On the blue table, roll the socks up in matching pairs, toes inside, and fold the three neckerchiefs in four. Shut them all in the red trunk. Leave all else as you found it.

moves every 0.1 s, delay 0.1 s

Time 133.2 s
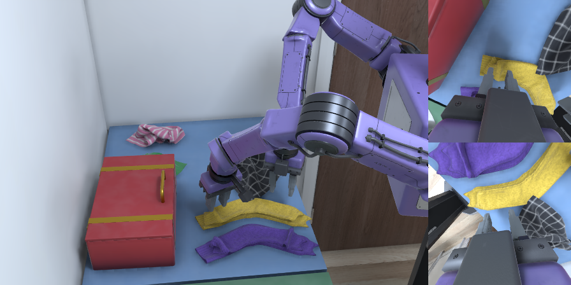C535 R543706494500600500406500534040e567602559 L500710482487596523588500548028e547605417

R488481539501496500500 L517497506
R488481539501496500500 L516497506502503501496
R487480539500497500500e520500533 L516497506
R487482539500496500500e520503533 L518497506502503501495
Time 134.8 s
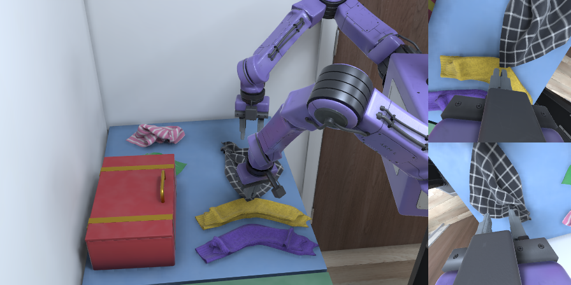C535 R526696539500600500401500516040e585608589 L521711493488594532593500536005e552598424

R493506496500499500503 L504501499
R485512492500498500505 L507503497
R478517488500496500500 L510505495
R475519487500496500503 L511506495
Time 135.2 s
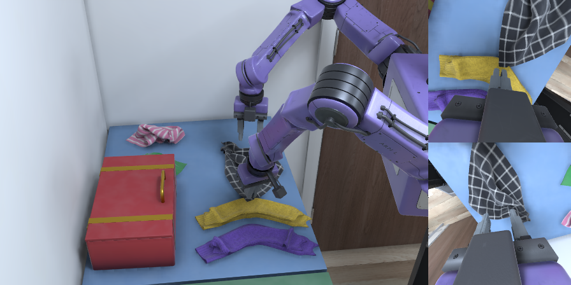C535 R523698537500600500401500515045e581610586 L523712492488594532593500536005e553597424

R475520487500496500500 L511506496
R476520488500496500500 L511506496
R476519488500496501500e478516483 L511506496
R477520488500496501500e480518485 L511506495
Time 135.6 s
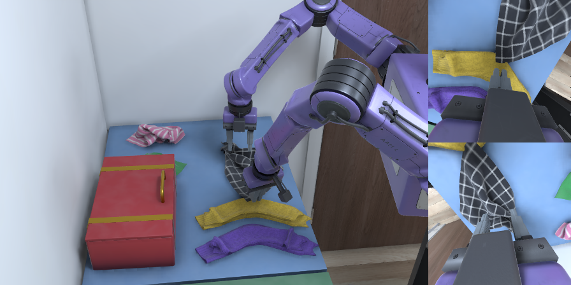C535 R516704534501600500401501511048e575612582 L526713491488594532593500536005e554596426

R483525491 L508508497
R490530495500499500503 L504509498
R496535498 L502512499
R499535500 L501512500
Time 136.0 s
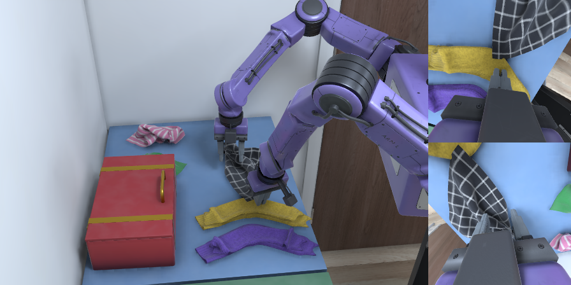C535 R510712531501600500400501507051e568619577 L529716490488594532593500536005e555596429

R500526500500500501500
hold
hold
hold
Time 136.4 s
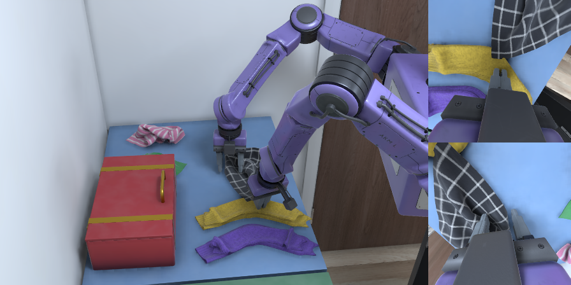C535 R510720531500600500400500507051e566622576 L529719490488594532593500535005e554597431

hold
hold
L500501500
L500502500
L500503501
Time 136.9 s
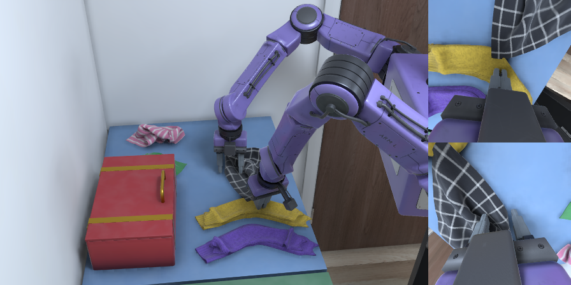C535 R510720531500600500400500507051e566622576 L529719490488594532593500536005e554597431

L499503501
L499503501
L499503501
hold
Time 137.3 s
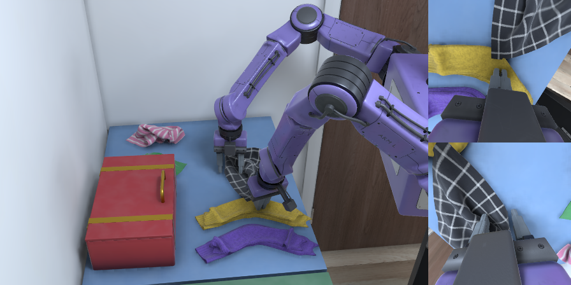C535 R510720531500600500400500507051e566622576 L528720490488594532593500536005e554597432

L500503501
hold
hold
hold
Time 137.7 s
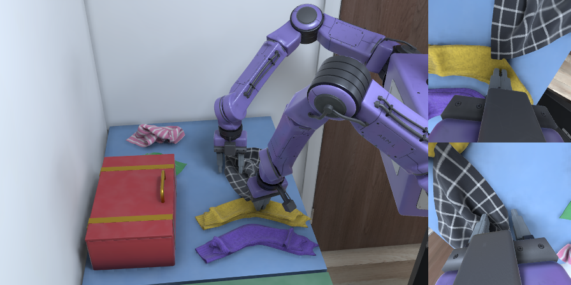C535 R510720531500600500400500507051e566622576 L528721491488594532593500536005e554598433

R500501500
R500503500 L500501500
R500505500 L500502501
R500506500
R500507500
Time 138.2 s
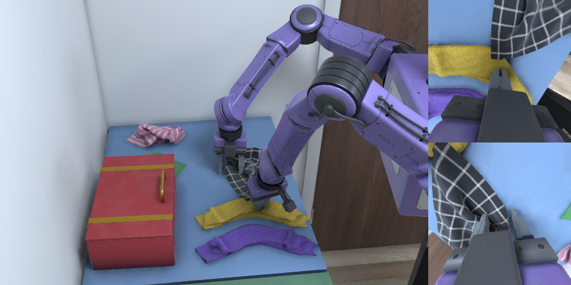C535 R510722531500600500400500507051e566623575 L528721491488594532593500536005e554598433

R500507500 L500502500
R500507500
R500500500
L500503501
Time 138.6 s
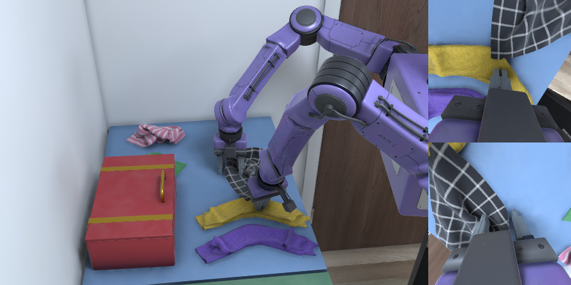C535 R510723531500600500400500507050e565623575 L528721491488594532593500536005e554598433

hold
hold
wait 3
R499501500
R499502500500500500489
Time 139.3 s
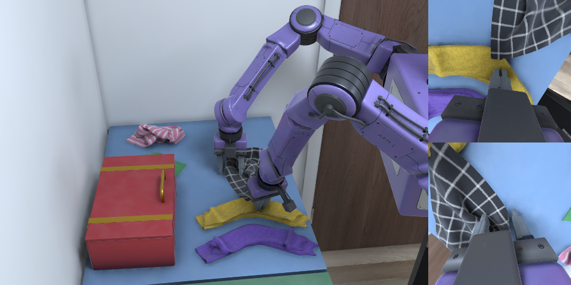C535 R510722531500600500400500507051e566623575 L528721491488594532593500536005e554598433

hold
R500502500500500500490
hold
R500502501500500500490
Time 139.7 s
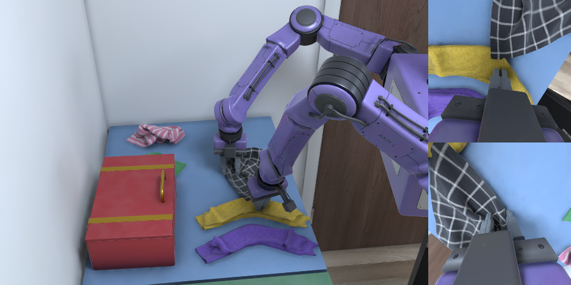C535 R510723531500600500400500507030e565623575 L528721491488594532593500536005e554598433

R499503501
R499503501500500500490
hold
hold
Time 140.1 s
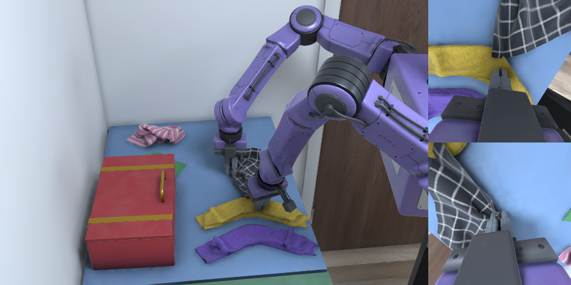C535 R510723531501600501400501507010e565623575 L528721491488594532593500536005e554598433

hold
hold
hold
hold
hold
hold
hold
hold
R499502501
hold
R499503501
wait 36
R499502500500500500495
R499503500500500500495
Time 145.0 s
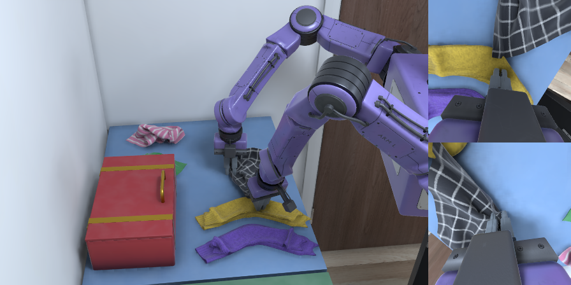C535 R510723531501600501400501507003e565623575 L528721491488594532593500536005e554598433

hold
hold
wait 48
R499493503499500501500
R498486505498500501500
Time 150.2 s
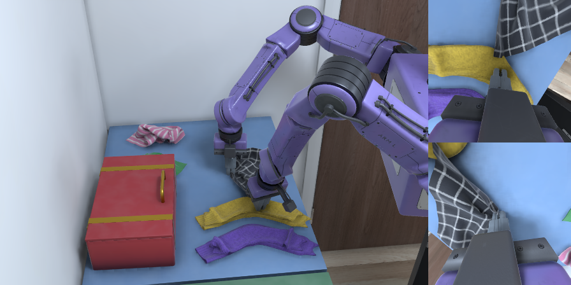C535 R510723531501600501400501507003e565623575 L528721491488594532593500536005e554598433

R498485506
hold
L500503500
hold
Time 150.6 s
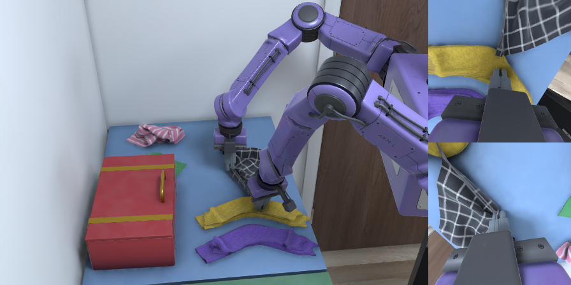C535 R510719532500600499400500507003e567621577 L528721491488594532593500536005e554598433

hold
R499500500
hold
R499500500
R498500500
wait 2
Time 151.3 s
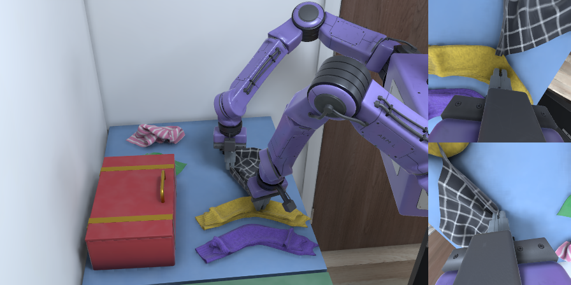C535 R510718532500600499400500507003e567621577 L528721491488594532593500536005e554598433

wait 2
R499500502
R498499503
R497498505
R496497506
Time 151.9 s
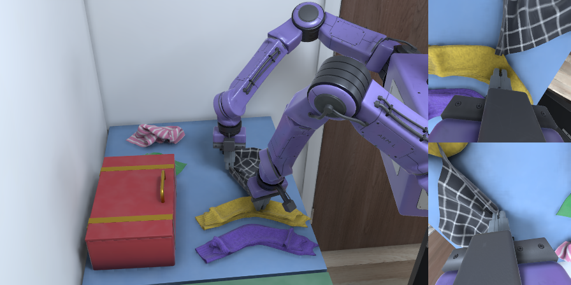C535 R509718532500600499400500507003e567621577 L528721491488594532593500536005e554598433

R496497506
R496497507
R496497507
R495497507 L500504500
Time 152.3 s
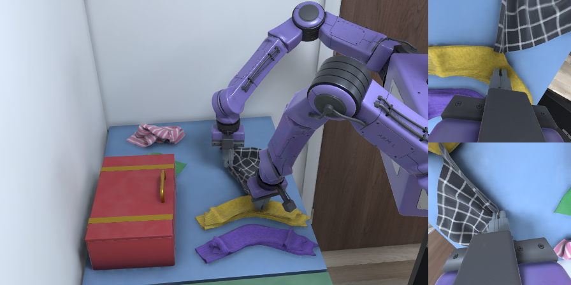C535 R508717534500600499400500507003e568621577 L528721491488594532593500536004e554598433

R495497507
R495497507 L500503499
R495497508
R495496508 L501504499
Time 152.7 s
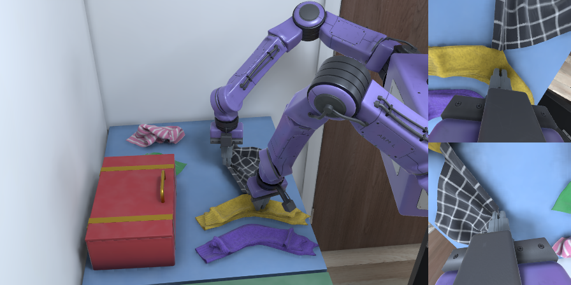C535 R507716536500600499400500507003e568621578 L528721491487594532593500536004e554598433

R495496508
R495496508
R495497508
R494497509
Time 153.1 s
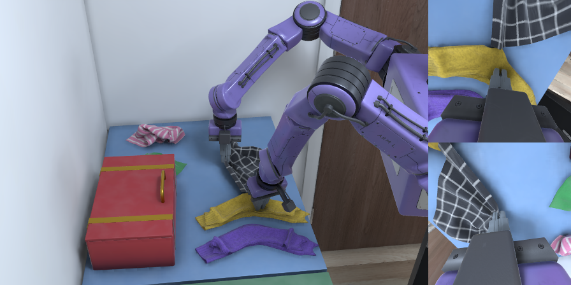C535 R506715538500600499400500507003e568621578 L528721492487594533593500536004e554598433

R500501500500500500500
hold
hold
hold
